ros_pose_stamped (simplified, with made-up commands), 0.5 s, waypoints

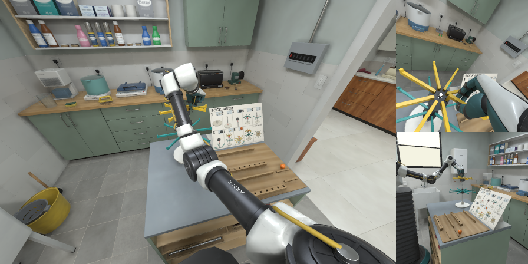R 652 -282 384, 17 5 -98, 62 -78 7, 4, tips 15 37 125, 23 57 125, 6 56 126, -10 43 56, -21 41 51. Base. Camera 72 -41 692, 72 -34 -60, -43 -90 0
pose: {position: {x: 0.6517, y: -0.2823, z: 0.3837}, orientation: {x: 0.939, y: 0.333, z: 0.088, w: 0.005}}
gripper: {position: 0.0037}
thumb: {thumb_x: 0.0152, thumb_y: 0.0375, thumb_z: 0.1246}
index: {index_x: 0.0233, index_y: 0.0568, index_z: 0.1252}
middle: {middle_x: 0.0063, middle_y: 0.0557, middle_z: 0.1259}
ring: {ring_x: -0.0100, ring_y: 0.0430, ring_z: 0.0564}
little: {little_x: -0.0215, little_y: 0.0414, little_z: 0.0512}
base: {forward: 0.0000, left: 0.0000, turn_left: 0.000}

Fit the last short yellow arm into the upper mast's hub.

pose: {position: {x: 0.6522, y: -0.2819, z: 0.3705}, orientation: {x: 0.939, y: 0.332, z: 0.088, w: 0.005}}
gripper: {position: 0.0000}
thumb: {thumb_x: 0.0154, thumb_y: 0.0470, thumb_z: 0.1216}
index: {index_x: 0.0227, index_y: 0.0528, index_z: 0.1238}
middle: {middle_x: 0.0057, middle_y: 0.0504, middle_z: 0.1237}
ring: {ring_x: -0.0103, ring_y: 0.0424, ring_z: 0.0566}
little: {little_x: -0.0210, little_y: 0.0410, little_z: 0.0516}
